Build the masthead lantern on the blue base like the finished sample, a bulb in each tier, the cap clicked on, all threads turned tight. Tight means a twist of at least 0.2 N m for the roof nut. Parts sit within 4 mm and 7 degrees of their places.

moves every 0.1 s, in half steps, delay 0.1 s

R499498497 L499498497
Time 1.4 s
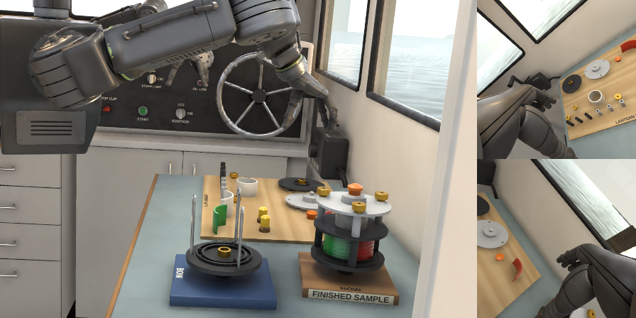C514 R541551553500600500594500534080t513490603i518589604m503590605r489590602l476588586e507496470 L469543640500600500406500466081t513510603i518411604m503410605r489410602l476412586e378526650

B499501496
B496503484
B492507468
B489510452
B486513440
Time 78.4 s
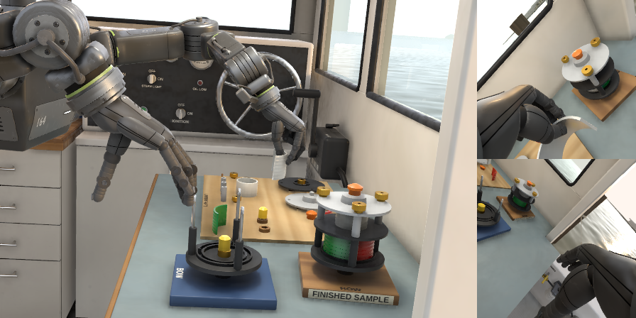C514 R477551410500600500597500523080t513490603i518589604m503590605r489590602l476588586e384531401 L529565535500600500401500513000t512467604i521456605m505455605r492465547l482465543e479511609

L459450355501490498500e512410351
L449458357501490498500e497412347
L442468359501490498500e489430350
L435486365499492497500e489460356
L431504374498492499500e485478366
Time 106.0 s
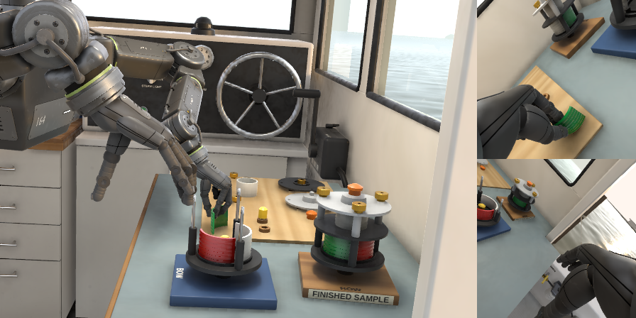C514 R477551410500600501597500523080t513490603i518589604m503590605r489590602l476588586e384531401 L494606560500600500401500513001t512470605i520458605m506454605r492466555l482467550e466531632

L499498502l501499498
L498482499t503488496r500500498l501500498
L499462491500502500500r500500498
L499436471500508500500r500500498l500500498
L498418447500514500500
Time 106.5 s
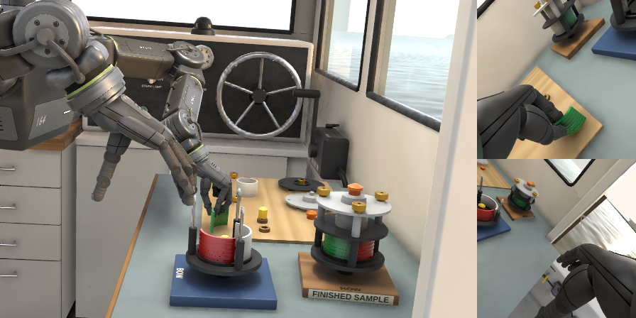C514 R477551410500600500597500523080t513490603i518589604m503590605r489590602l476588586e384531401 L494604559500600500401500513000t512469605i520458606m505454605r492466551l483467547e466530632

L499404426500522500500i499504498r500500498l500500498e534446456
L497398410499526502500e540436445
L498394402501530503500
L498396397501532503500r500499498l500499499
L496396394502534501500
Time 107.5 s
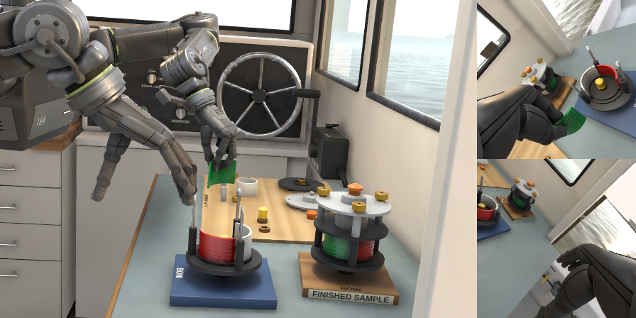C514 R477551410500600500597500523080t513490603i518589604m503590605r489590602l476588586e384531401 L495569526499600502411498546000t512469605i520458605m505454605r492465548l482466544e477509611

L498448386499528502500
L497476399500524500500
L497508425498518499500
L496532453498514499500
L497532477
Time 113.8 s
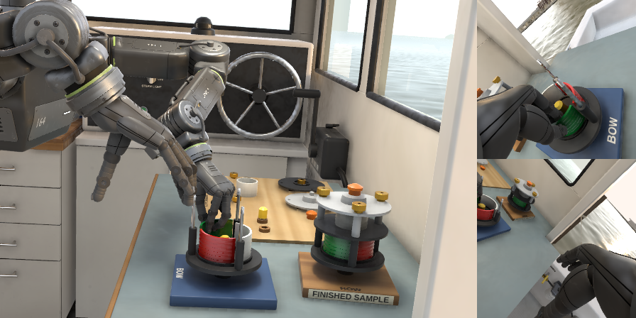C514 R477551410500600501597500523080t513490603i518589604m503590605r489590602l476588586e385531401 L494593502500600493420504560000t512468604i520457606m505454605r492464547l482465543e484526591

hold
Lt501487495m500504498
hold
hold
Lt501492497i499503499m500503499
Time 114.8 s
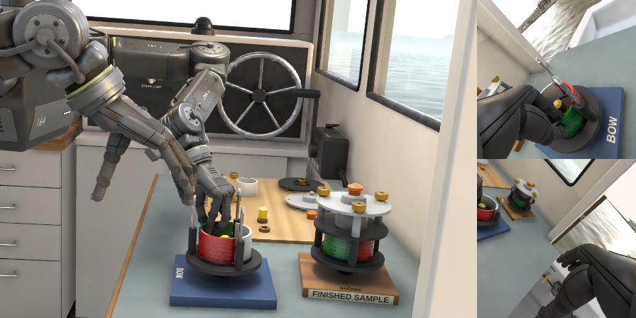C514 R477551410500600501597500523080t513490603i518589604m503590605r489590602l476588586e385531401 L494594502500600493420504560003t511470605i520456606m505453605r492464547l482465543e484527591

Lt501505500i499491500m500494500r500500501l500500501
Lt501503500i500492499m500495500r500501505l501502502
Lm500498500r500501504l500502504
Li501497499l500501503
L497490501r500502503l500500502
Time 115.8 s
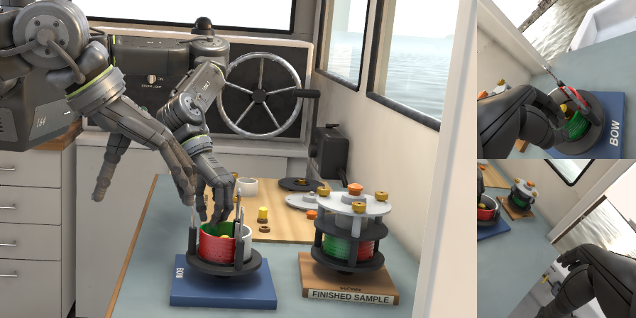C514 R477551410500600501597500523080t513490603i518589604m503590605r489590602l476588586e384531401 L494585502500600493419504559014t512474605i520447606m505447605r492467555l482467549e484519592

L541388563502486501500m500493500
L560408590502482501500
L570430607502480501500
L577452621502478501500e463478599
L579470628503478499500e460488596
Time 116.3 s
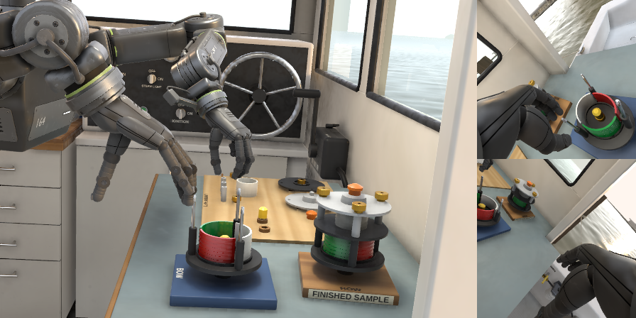C514 R477551410500600501597500523080t513490603i518589604m503590605r489590602l476588586e385531401 L502568513500600494414504552029t512482605i520440606m505440605r492466556l482468550e480510603

L579484633503478499500e458496591
L575494636503476499500e456508590
L575502637502476501500e455510581
L572508639502476501500
L569514640502474501500
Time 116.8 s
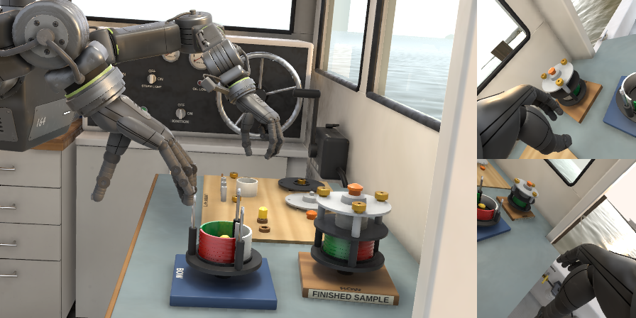C514 R477551410500600501597500523080t513490603i518589604m503590605r489590602l476588586e384531401 L517564537501600495408503539030t512482605i520439606m505440605r492466556l482468550e472509621

L567516641503474499500
L562522643503474499500
L559524644503474499500e459520552
L556528645502474501500e462518545
L555528644502472501500e464516539
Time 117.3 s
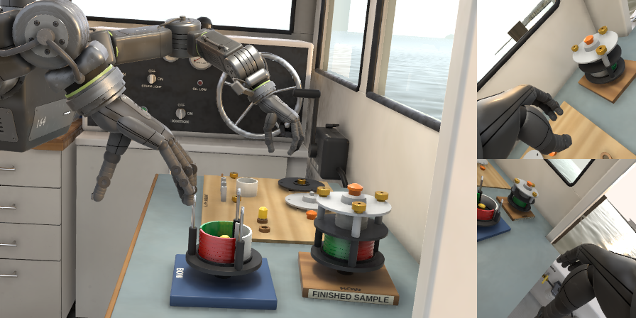C514 R477551410500600501597500523080t513490603i518589604m503590605r489590602l476588586e385531401 L531568566502600496402502522030t512482605i520439606m505440605r492466556l482468550e462514635

L550532645502472501500e469518533
L548532644503472499500
L544536644503474499500
L541538645503474499500
L539540646502474501500
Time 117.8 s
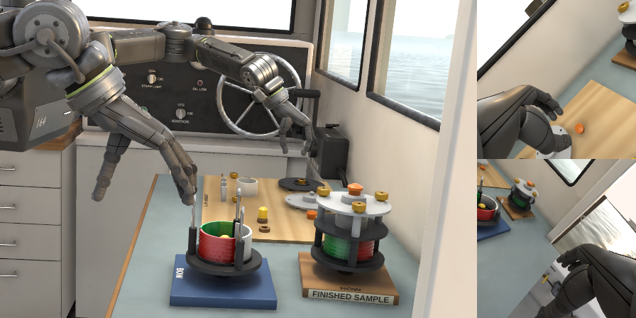C514 R477551410500600501597500523080t513490603i518589604m503590605r489590602l476588586e385531401 L541574593502600497400502504030t512482605i520439606m505440605r492466556l482468550e457518641

L537540645502474501500
L533542648504474502500e492518508
L530544647502476501500e497512503
L528546646502476501500
L523548646502476501500
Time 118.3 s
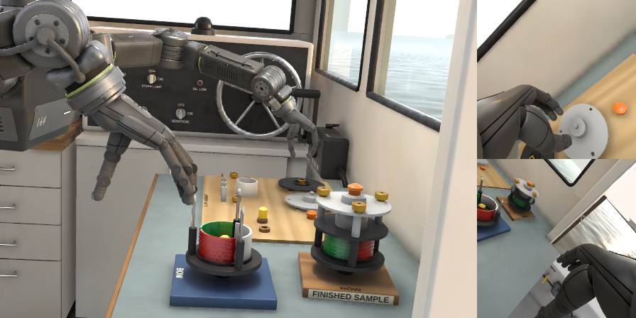C514 R477551410500600500597500523080t513490603i518589604m503590605r489590602l476588586e384531401 L547581617501600498401501490030t512482605i520439606m505440605r492466556l482468550e455521643

L521548646503478499500
L520550645503478499500
L519552642503480499500
L515554634503482499500
L511552613503484499500
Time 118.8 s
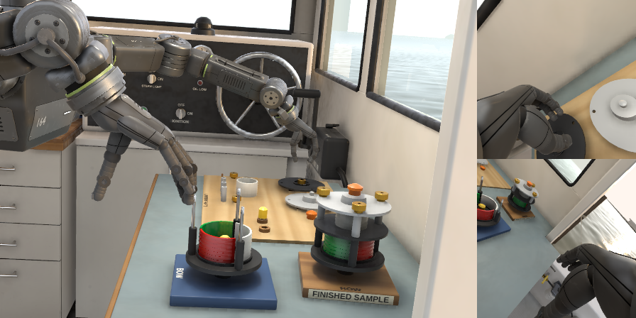C514 R477551410500600500597500523080t513490603i518589604m503590605r489590602l476588586e384531401 L552592647500600499403500474030t512482605i520439606m505440605r492466556l482468550e458528640

L506546583503488499500
L503532551
hold
L499506508
hold
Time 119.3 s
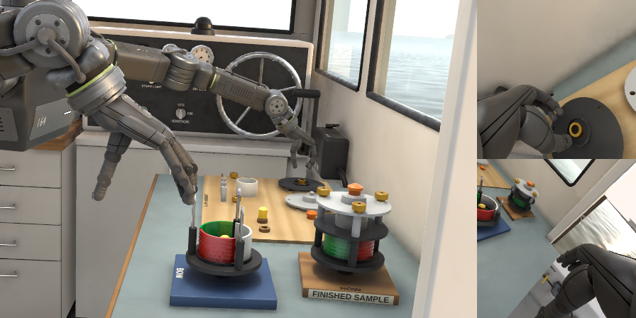C514 R477551410500600500597500523080t513490603i518589604m503590605r489590602l476588586e384531401 L554599661500600500405500468030t512482605i520439606m505440605r492466556l482468550e462534636

hold
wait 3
L497498497
hold
L497498497
hold
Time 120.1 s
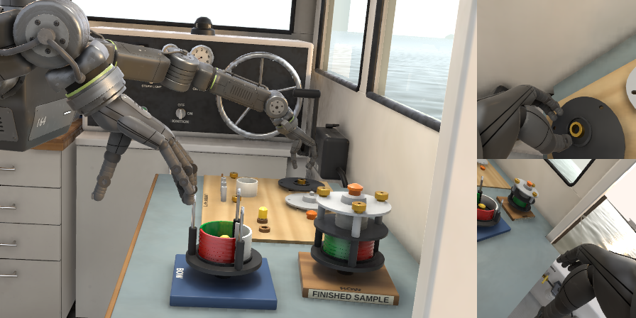C514 R477551410500600500597500523080t513490603i518589604m503590605r489590602l476588586e384531401 L554599661500600500405500468030t512482605i520439606m505440605r492466556l482468550e462534636

hold
hold
L499516497
L502532496
L502544494
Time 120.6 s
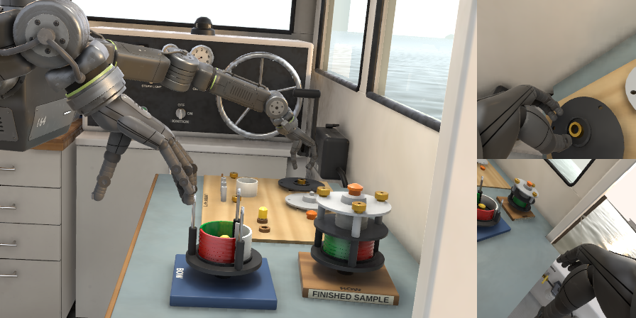C514 R477551410500600500597500523080t513490603i518589604m503590605r489590602l476588586e384531401 L554600660500600500405500468030t512482605i520439606m505440605r492466556l482468550e462534636

L502544494499500502500t500496500i500504500m500503500
L499540497t500494500i500506500m500505500
L499534497t500494500i500506500
L496524498t500494500i500506500m500505500
L496514498t500495500i500506500m500505500
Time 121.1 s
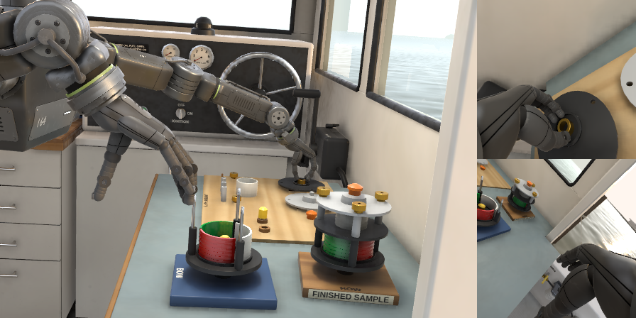C514 R477551410500600500597500523080t513490603i518589604m503590605r489590602l476588586e384531401 L554608660499600500405499468019t512477605i520445606m505445605r492466556l482468550e465541631

Lt500500499i500502500m500503500
Lt501495498i499503498m500502499r500500499
Lt501489497i499505498m500503498r500500498l501499498
Lt501487497r500500497
hold
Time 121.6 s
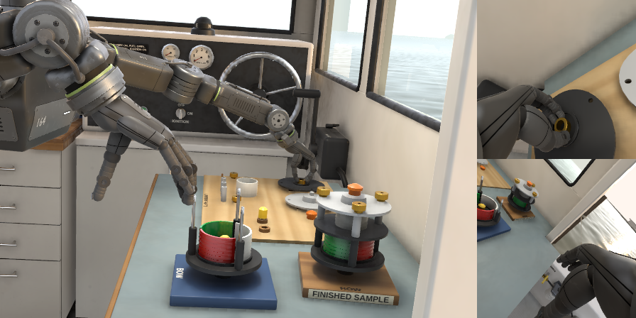C514 R477551410500600500597500523080t513490603i518589604m503590605r489590602l476588586e384531401 L554609660499600500405499468017t512476604i520447605m505446605r492466554l482467549e465541630

Lt501489497m500504498r500500498l501500498
L498496499i499506498m500505498r500500498
L498476495t501490497r500500498l500500498
L497450486e484454528
L496424457r499500498l500500498e476428542
L492412425
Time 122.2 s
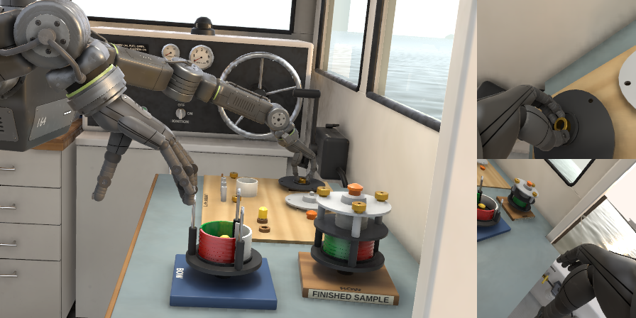C514 R477551410500600500597500523080t513490603i518589604m503590605r489590602l476588586e385531401 L555607659499600500405499468017t512475604i520447605m505445605r492466551l482467546e465539632

L486412392
L484420372r500499498l500499498
L483428360
L482434356e494452504
L480438351e504460495
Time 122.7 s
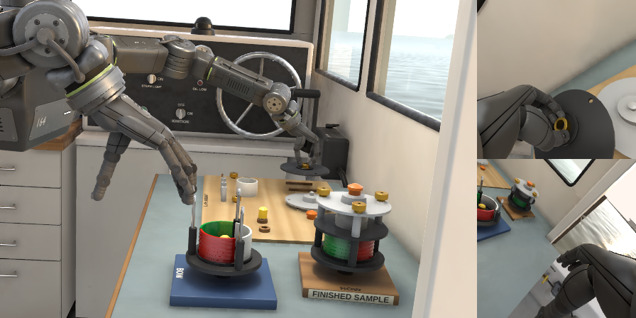C514 R477551410500600500597500523080t513490603i518589604m503590605r489590602l476588586e385531401 L553592641499600500405499468017t512475604i520447605m505445605r492466548l482466544e459525639

L478442350r500499499l500499499e512460486
L475446348
L473450348
L468452348500500500500
L466454347e534472460
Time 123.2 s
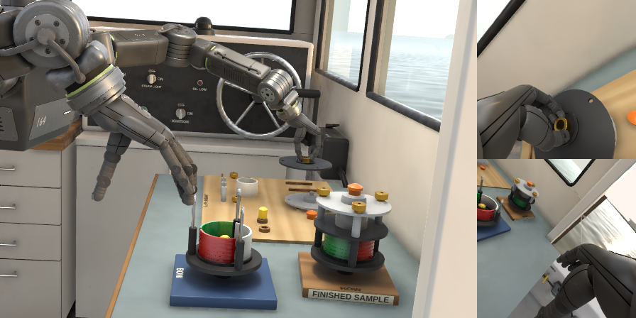C514 R477551410500600500597500523080t513490603i518589604m503590605r489590602l476588586e384531401 L549581610500600500405500468017t512475604i520447605m505445605r492465547l482465543e462517636

L463456350e536470455
L461458349e539468447
L457462350e543470440
L454464351e542470435
L451466352e542460425
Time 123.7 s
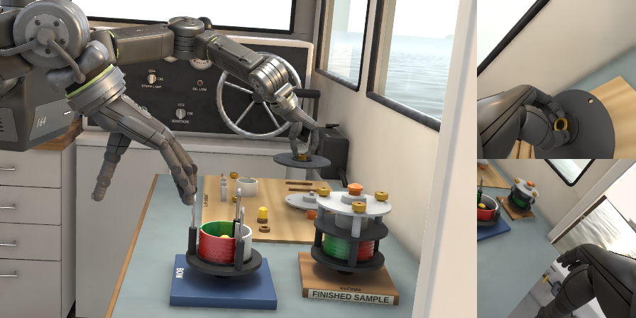C514 R477551410500600500597500523080t513490603i518589604m503590605r489590602l476588586e385531401 L543574585500600500405500468017t512475604i520447605m505445605r492465547l482465542e467513629

L447466352e540440409
L444468353e537430396
L441470356500500500500e531424385
L438472357e521422377
L438476359e515430372
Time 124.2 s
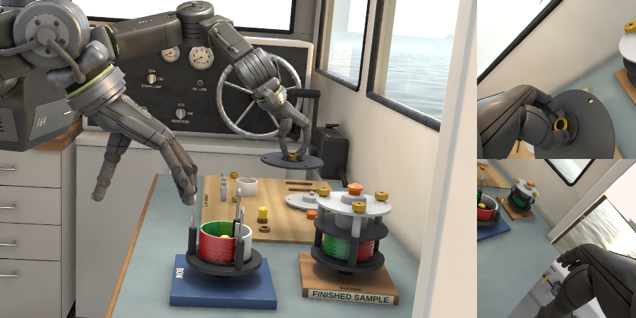C514 R477551410500600500597500523080t513490603i518589604m503590605r489590602l476588586e384531401 L534568556500600500405500468017t512475604i520447605m505445605r492465547l482465542e475502613

L435478360e506434366
L432480361e500444366
L428482361e496460368
L423486362e493474371
L421492363e482476367
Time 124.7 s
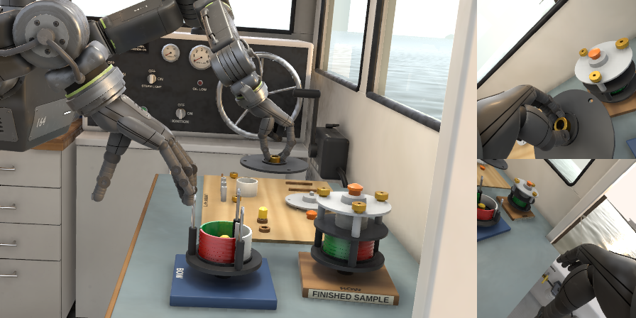C514 R477551410500600500597500523080t513490603i518589604m503590605r489590602l476588586e384531401 L522564529500600501405501468017t512475604i520447605m505445605r492465547l482465542e476490588

L419498366e486494373
L417508368e495524383
L420518375e499542393
L431534400
L450542427
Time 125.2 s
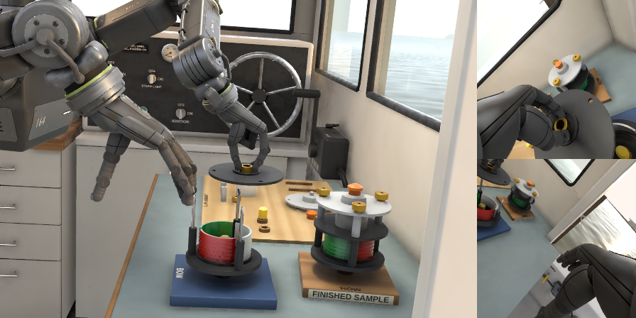C514 R477551410500600500597500523080t513490603i518589604m503590605r489590602l476588586e385531401 L508564503500600501405501468017t512475604i520447605m505445605r492465547l482465542e474490565

L468534458
hold
hold
hold
hold
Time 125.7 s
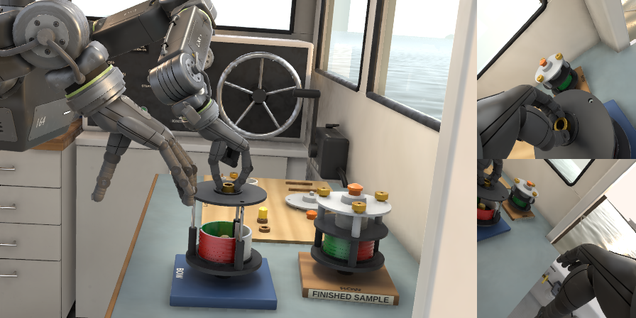C514 R477551410500600501597500523080t513490603i518589604m503590605r489590602l476588586e385531401 L501570494500600500405500468017t512475604i520447605m505445605r492465547l482465542e474495556

hold
hold
hold
L498498504
L500498506
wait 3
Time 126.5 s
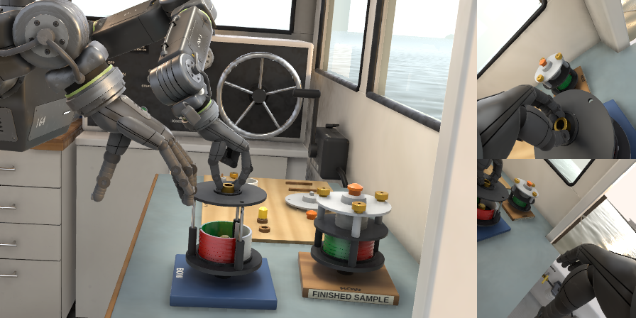C514 R477551410500600501597500523080t513490603i518589604m503590605r489590602l476588586e385531401 L501570494500600500405500468017t512475604i520447605m505445605r492465547l482465542e474495556

hold
L498498504500498500500
L498500504497496501500
hold
L499502502497496501500
L499504502
L499508502
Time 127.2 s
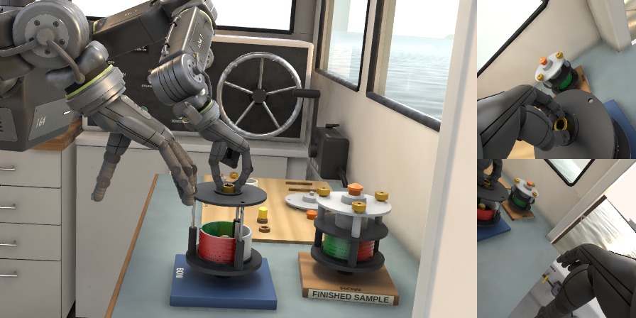C514 R477551410500600501597500523080t513490603i518589604m503590605r489590602l476588586e385531401 L502570494499600499406499466017t512475604i520447605m505445605r492465547l482465542e475496556

L498512504
L498514504
L498514504e507518499
L497514503
L497514503
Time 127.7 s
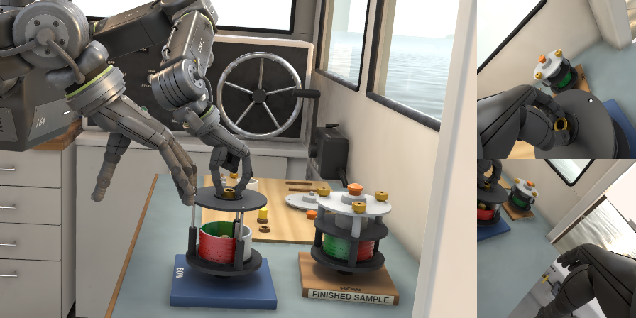C514 R477551410500600501597500523080t513490603i518589604m503590605r489590602l476588586e385531401 L502573494499600499406499466017t512475604i520447605m505445605r492465547l482465542e475497556

L497514501t502490497r500499500
L499514502
L499514502
L498516504
L497516503
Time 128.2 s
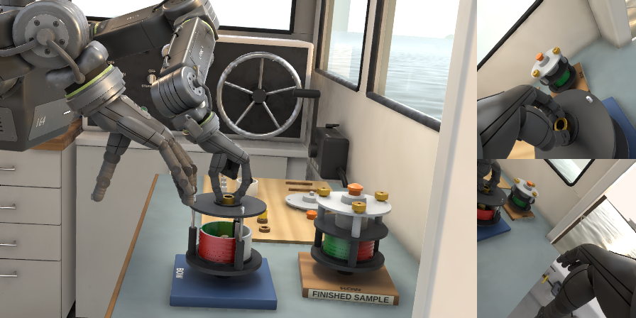C514 R477551410500600501597500523080t513490603i518589604m503590605r489590602l476588586e384531401 L502576494499600499406499466017t513476604i520447605m505445605r492464547l482465542e476500556

L497516503e505520498
L498514504
L498514504
L498514504
L497514501
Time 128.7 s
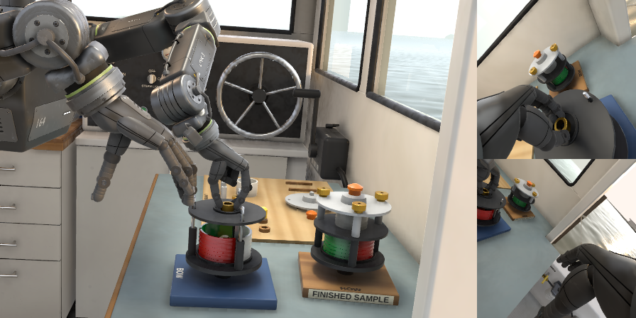C514 R477551410500600501597500523080t513490603i518589604m503590605r489590602l476588586e385531401 L502579494499600499406499466017t513476604i520447605m505445605r492464547l482465542e477503556

L497514501
L499514502
L498514504
L498514504
L497516503e505520498
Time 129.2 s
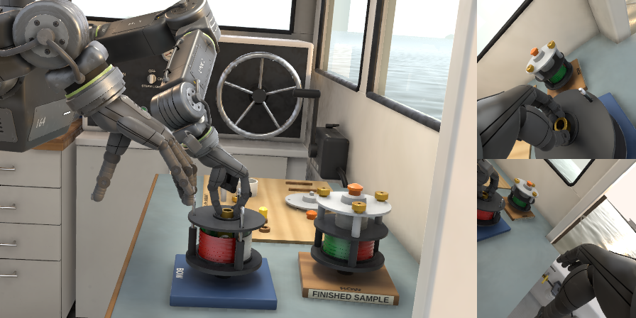C514 R477551410500600501597500523080t513490603i518589604m503590605r489590602l476588586e385531401 L502582494499600499406499466017t513476604i520447605m505445605r492464547l482465542e477504555

L497516501
L497516501
L499514502
L498512504
L498508504
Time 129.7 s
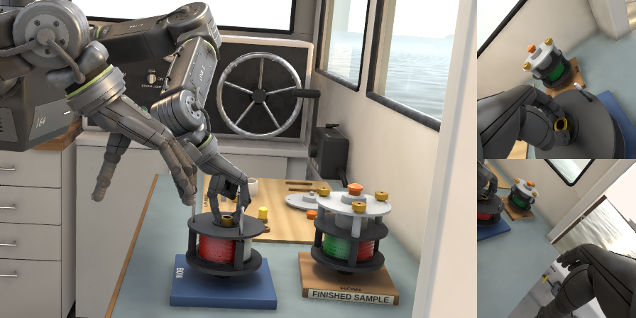C514 R477551410500600501597500523080t513490603i518589604m503590605r489590602l476588586e385531401 L502585494499600499406499466017t513476604i520447605m505446605r492464547l482465542e478508555

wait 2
Lt501491498i499505499m500504499
Lt501496499i500502499m500502499
Lt500501500i500499500m500499500
Lt500501500
Lt500502500i500498500m500498500
Lt500502500i500497500m500497500
Lt500503500i500497500m500497500
Lm500499500
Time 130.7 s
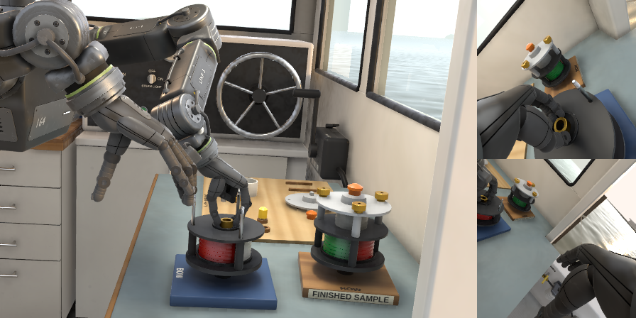C514 R477551410500600501597500523080t513490603i518589604m503590605r489590602l476588586e385531401 L502586494499600499406499466022t513478604i520444605m505443605r492464547l482465542e478508555

Lt500503500i500498500
Li500498500
L497498501t501503500
L497478501
L498452504500502500500t501504500i500496500m500499500e495470507
L508418512500504500500r500500501l500500501e493446523
L519394527500506500500t499500500i500498500m500498500r500502503l500501503e492432540
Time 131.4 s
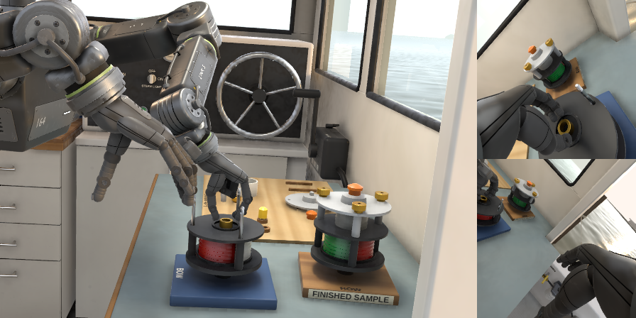C514 R477551410500600501597500523080t513490603i518589604m503590605r489590602l476588586e385531401 L502583494499600499406499466028t513482604i520441605m505442605r492464547l482465542e478507555

L539392551500508500500r500501503l501503503e492424562
L560404575500510500500r500502505l500501503e486418574
L571434599500510500500r500500503e490432587
L578462615500512500500r500500503l500500502e496454598
L575492627500512500500r500500502e507488613
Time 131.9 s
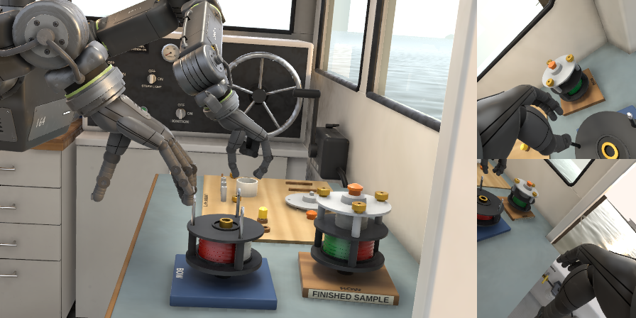C514 R477551410500600501597500523080t513490603i518589604m503590605r489590602l476588586e385531401 L511566505499600499404499471029t512481604i520440605m505440605r492466552l482466546e476493567

L570512633500512500500e512510618
L559532638500512500500r500500502l500500501
L548544639500512500500r500500501l500500501
L537554639503512499500l500500501
L526560639501514498500r500501501l500500502e494550623
